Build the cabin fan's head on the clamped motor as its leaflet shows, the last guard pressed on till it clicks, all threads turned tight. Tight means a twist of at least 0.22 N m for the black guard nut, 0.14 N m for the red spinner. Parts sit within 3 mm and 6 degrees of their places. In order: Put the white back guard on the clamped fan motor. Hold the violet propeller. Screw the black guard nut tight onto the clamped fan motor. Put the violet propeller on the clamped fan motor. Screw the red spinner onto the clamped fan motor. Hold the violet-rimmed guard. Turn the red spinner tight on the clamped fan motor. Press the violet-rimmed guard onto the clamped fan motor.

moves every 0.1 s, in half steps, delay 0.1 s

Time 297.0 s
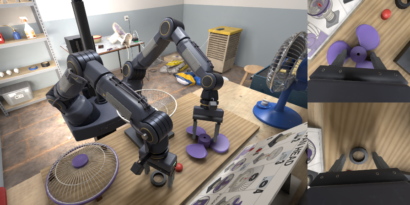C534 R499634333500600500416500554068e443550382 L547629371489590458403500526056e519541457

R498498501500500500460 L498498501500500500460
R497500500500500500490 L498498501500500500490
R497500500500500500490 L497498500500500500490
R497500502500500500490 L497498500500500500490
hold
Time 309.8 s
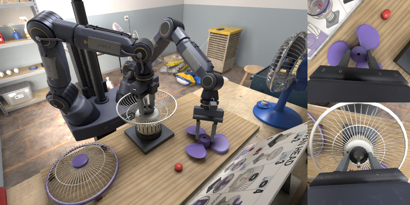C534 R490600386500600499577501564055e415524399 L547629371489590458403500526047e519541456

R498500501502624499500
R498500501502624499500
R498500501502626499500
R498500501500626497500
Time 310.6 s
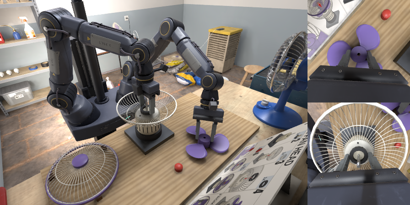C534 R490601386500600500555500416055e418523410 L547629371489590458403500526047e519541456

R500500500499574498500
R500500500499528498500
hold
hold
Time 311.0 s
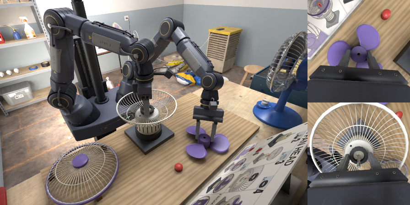C534 R490601386500600500502500400055e419523414 L547629371489590458403500526047e519541456

hold
R496498501500492500500
R496498501500450500500
R497498500500404500500
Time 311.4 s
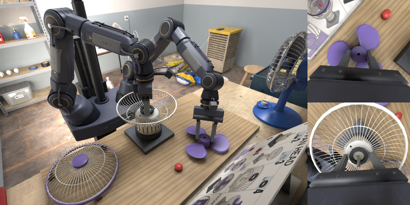C534 R490601386500600500504500400066e419523414 L547629371489590458403500526047e519541456

R497498500500382500500
R498498501500378500500
R497498502499374498500
R497500502499376498500
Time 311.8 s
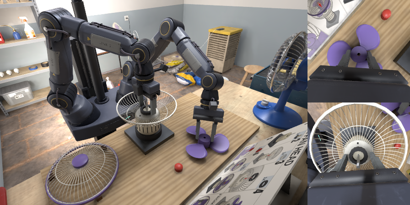C534 R490601386500600500573500431066e417523408 L547629371489590458403500526047e519541457

R497500500500378500500
R497498500500376500500
R498498501500378500500
R497498502500374500500
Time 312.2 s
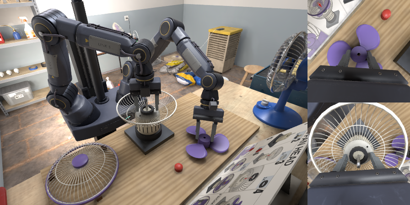C534 R490601386500600500597500525066e415524400 L547629371489590458403500526047e519541457

R498500501500376500500
R497500500499376498500
R497500500499376498500
R497498502498376501500
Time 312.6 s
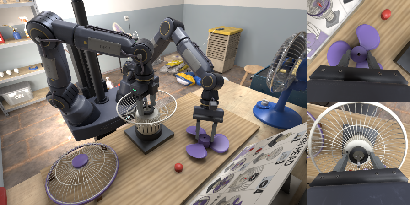C534 R490601386500600500550500586066e414525396 L547629371489590458403500526047e519541457

R498498501498374501500
R498498501500376500500
R497498500500376500500
R497500502500376500500
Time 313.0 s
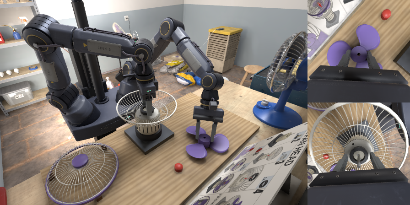C534 R490601386500600500463500593066e413527390 L547629371489590458403500526047e519541457

R498500501499378498500
R498500501499376498500
R498498501500378500500
R497498502500378500500
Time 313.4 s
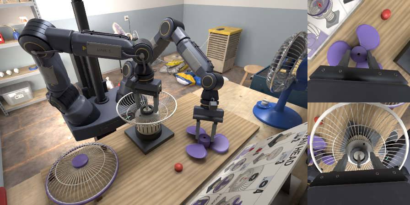C534 R490601386500600500404501528066e412529385 L547629371489590458403500526047e519541457

R497498500500376500500
R497500500499376498500
R498500501499376498500
R497500502500374500500
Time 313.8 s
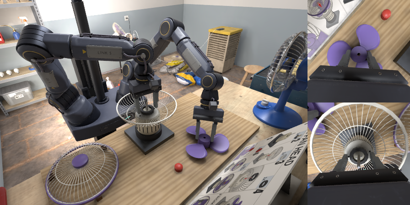C534 R490601386500600500417500444066e412532379 L547629371489590458403500526047e519541457

R497498502500376500500
R497498500500384500484
R498498501499426498500
R498500501
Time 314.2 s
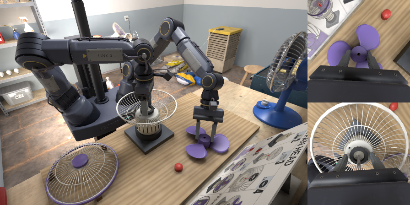C534 R490601386500600500491500400066e413536374 L547629371489590458403500526047e519541457

R498500501500496500500
hold
hold
R497500500500550500500
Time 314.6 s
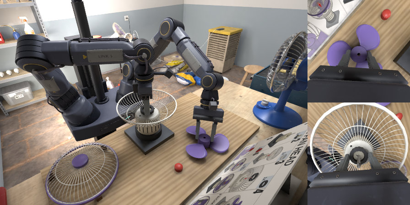C534 R490601386500600500504500400055e413537373 L547629371489590458403500526047e519541457

R497500500500600500500
R497500500500622500500
R498500501500626500500
R498500501500624500500
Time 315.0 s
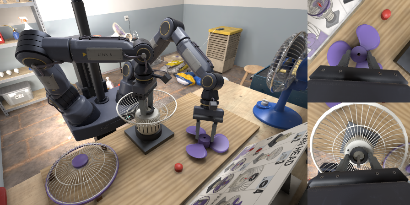C534 R490601386500600500449500414055e413534377 L547629371489590458403500526047e519541457

R498500501500624500500
R498500501500622500500
R498500501500624500500
R498500501500624500500
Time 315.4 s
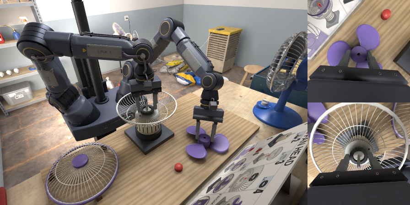C534 R490601386500600500401500486055e413531382 L547629371489590458403500526047e519541456

R498500501502624499500
R498500501502624499500
R498500501500624500500
R498500501500622500500
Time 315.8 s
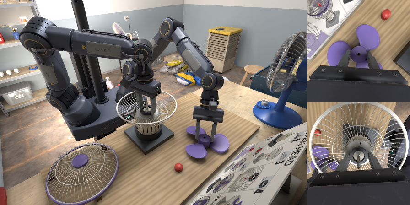C534 R490601386500600500428500569055e413528388 L547629371489590458404500526047e519541456

R498500501500624500500
R500500500500624500500
R500500500500622500500
R500500500500622500500
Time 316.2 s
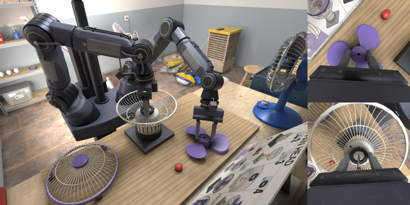C534 R490601386500600500520500598055e414525395 L547629371489590458403500526047e519541456

R500500500502624499500
R500500500502622499500
R500500500499624498500
R500500500499624498500
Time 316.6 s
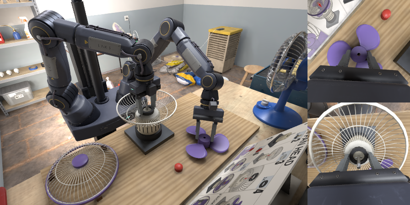C534 R490601386500600500583500555055e415524399 L547629371489590458403500526047e519541456

R499500498499624498500
R499500498500626500500
R499500498500624500500
R499500498499622498500
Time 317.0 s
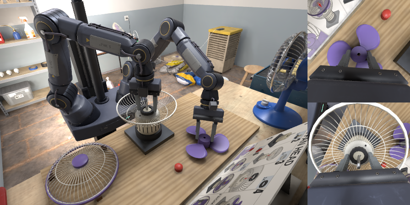C534 R490601387500600500595500468055e416523405 L547629371489590458403500526047e519541456

R499500498499622498500
R497500500500624500500
R497500500500614500511
R497500500500572500500
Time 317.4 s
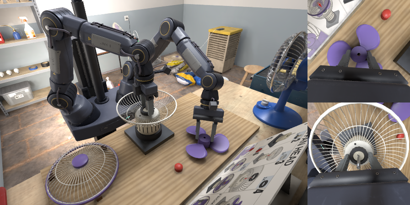C534 R490601386500600500534500406055e418523411 L547629371489590458403500526047e519541456

R497500500500530500500
hold
R498498501500492500500
R497498502499448498500
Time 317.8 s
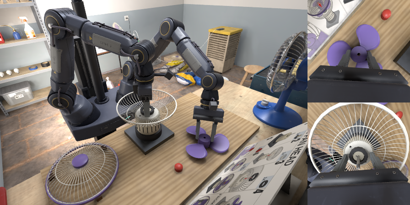C534 R490602386500600500502500400066e419523414 L547629371489590458403500526047e519541456

R497498502499404498500
R497498500500382500500
R497500500498376501500
R497500500500374500500
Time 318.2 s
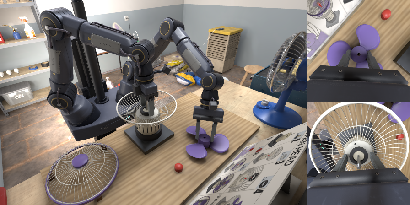C534 R490601386500600500555500416066e418523409 L547629371489590458403500526047e519541456

R497498502500376500500
R498498501500376500500
R498498501500376500500
R497498500500378500500
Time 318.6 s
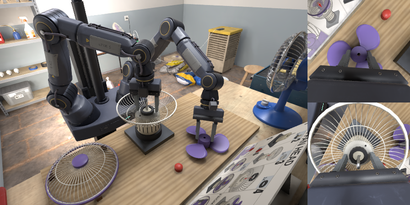C534 R490602386500600500600500493066e416523403 L547629371489590458403500526047e519541456

R496498501499374498500
R497500502499374498500
R498500501500374500500
R498500501498378501500
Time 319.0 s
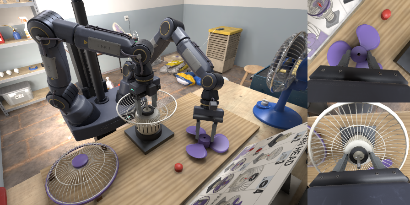C534 R490601386501600500568500573066e414524397 L547629371489590458403500526047e519541457

R498498501500376500500
R496498501500378500500
R497500500500378500500
R498500501500376500500
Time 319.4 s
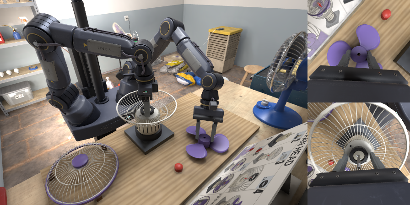C534 R490601386500600500485500599066e413526391 L547629371489590458403500526047e519541457

R498498501499378498500
R496498501499378498500
R496500501498376501500
R498500501498374501500
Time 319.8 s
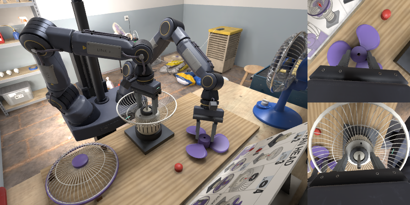C534 R490601386501600500414500550066e412529386 L547629371489590458403500526047e519541457

R500498503500378500500
R498498501500376500500
R497500500499378498500
R497500500499376498500
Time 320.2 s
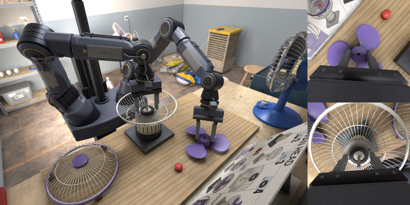C534 R490601386500600500407500463066e413532381 L547629371489590458403500526047e519541457

R497498502500376500500
R497498502500376500500
R498500501500386500484
R497500500500428500500
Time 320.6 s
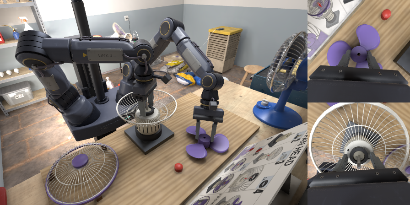C534 R490601386500600500472500404066e413535375 L547629371489590458403500526047e519541457

R498498501500470500500
hold
hold
hold
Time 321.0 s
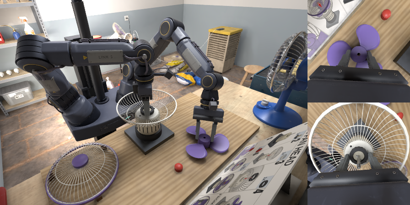C534 R490602386500600500504500400055e413537373 L547629371489590458403500526047e519541457

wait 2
R498500501500550500490
R498500501500598500500
R498500501500622500500
R498500501500622500500
